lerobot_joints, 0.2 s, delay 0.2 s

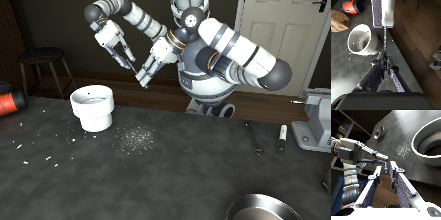R joints 157 14 60 75 8 -54 163, 434 119 179, -10 86 -50, 68 -30 -67, 20. L joints 155 66 89 113 -67 -79 -23, 419 205 141, 47 -40 -78, -88 -32 -37, 5. Torso joints 368. Camera 738 812 460, -46 -70 -54, -84 55 0
{"right_j1.pos": 157.4, "right_j2.pos": 14.3, "right_j3.pos": 60.3, "right_j4.pos": 75.0, "right_j5.pos": 8.1, "right_j6.pos": -53.6, "right_j7.pos": 162.5, "right_grip.pos": 17, "left_j1.pos": 155.1, "left_j2.pos": 66.1, "left_j3.pos": 89.4, "left_j4.pos": 113.1, "left_j5.pos": -66.6, "left_j6.pos": -78.7, "left_j7.pos": -23.2, "left_grip.pos": 4, "t1.pos": 368.5}

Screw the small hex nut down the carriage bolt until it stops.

{"right_j1.pos": 153.8, "right_j2.pos": 15.9, "right_j3.pos": 66.5, "right_j4.pos": 75.1, "right_j5.pos": 0.0, "right_j6.pos": -53.3, "right_j7.pos": 136.4, "right_grip.pos": 17, "left_j1.pos": 155.1, "left_j2.pos": 66.2, "left_j3.pos": 89.4, "left_j4.pos": 113.1, "left_j5.pos": -66.6, "left_j6.pos": -78.7, "left_j7.pos": -23.2, "left_grip.pos": 0, "t1.pos": 368.5}
